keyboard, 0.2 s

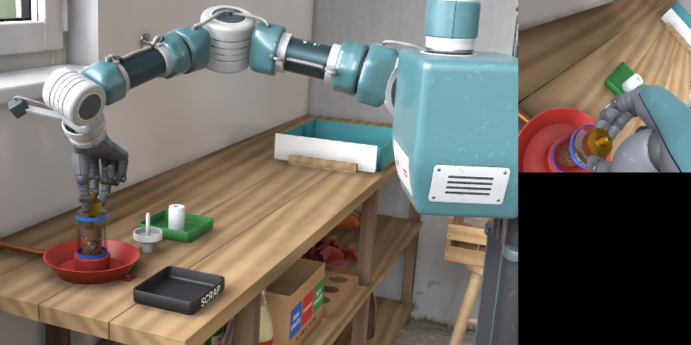R -267 374 1232, -1 100 0, 18 0 98, 26, tips 16 28 124, 24 70 125, 6 67 124, -10 40 62, -21 39 56. Base. Camera 502, 1 25 97, 100 -4 0

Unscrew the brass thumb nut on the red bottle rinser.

> w1 i1 q19 x14 thumb -2 -7 3 index 0 4 1 middle 0 4 2 ring 0 0 -2 little -1 0 -1
